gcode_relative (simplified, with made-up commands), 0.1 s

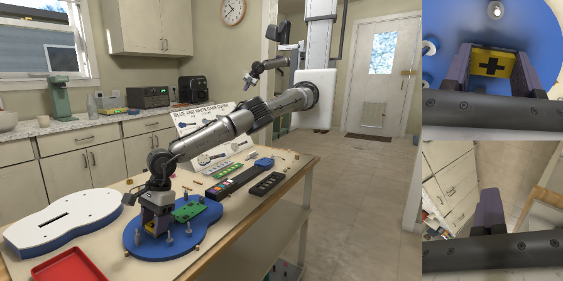R 481 -365 333, 52 0 -85, -85 0 -52, 0. L 347 890 46, 6 25 -97, 97 -25 0, 51. Base. Camera -45 1314 436, 42 -86 -27, -90 -43 -3

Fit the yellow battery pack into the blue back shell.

T2 G91 G1 X0.3 Y0.0 Z-1.8 A0.0 B0.0 C0.0 S41.5
